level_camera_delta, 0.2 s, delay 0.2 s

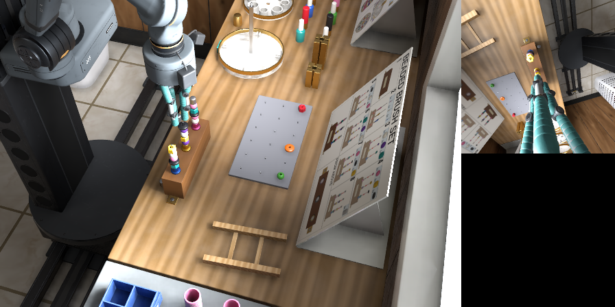R -136 924 841, 0 100 0, -99 0 -12, 13. Base. Camera 1122, -2 78 62, 100 2 0

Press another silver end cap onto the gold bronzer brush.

R508514514501500500487
